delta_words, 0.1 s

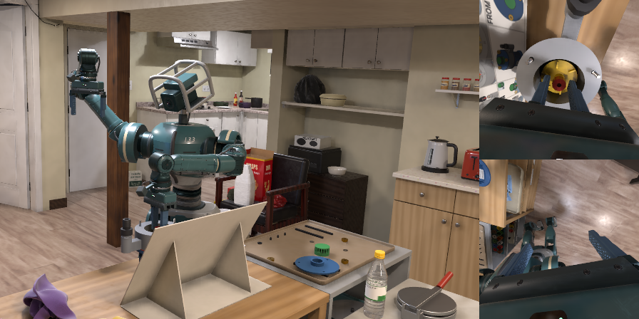R -570 185 1840, 0 100 0, -98 0 20, 110. L -230 498 1457, -1 100 -1, -70 0 71, 35. Base. Camera 652, 1 18 98, 100 -5 0

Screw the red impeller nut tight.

L right 0 ccw 9
